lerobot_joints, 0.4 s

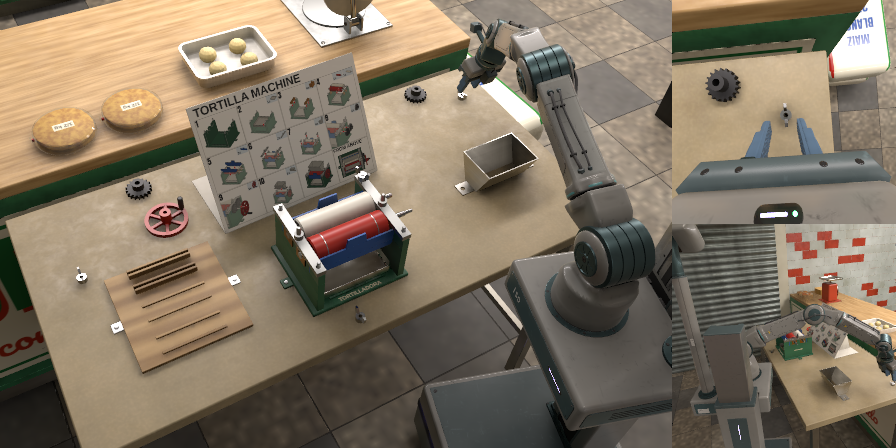R joints 84 64 -20 58 37 44 -41, 46 -752 880, 11 -34 -93, -95 -30 -1, 36. Torso joints 546. Base. Camera 757 672 2103, -16 -63 -76, -98 20 4
{"j1.pos": 84.2, "j2.pos": 64.4, "j3.pos": -19.9, "j4.pos": 57.8, "j5.pos": 36.6, "j6.pos": 43.8, "j7.pos": -40.9, "grip.pos": 33, "t1.pos": 545.7, "forward.pos": 0.0, "left.pos": 0.0, "turn_left.pos": 0.0}

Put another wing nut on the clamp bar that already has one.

{"j1.pos": 84.9, "j2.pos": 65.0, "j3.pos": -19.1, "j4.pos": 57.9, "j5.pos": 37.2, "j6.pos": 42.3, "j7.pos": -42.1, "grip.pos": 33, "t1.pos": 545.7, "forward.pos": 0.0, "left.pos": 0.0, "turn_left.pos": 0.0}
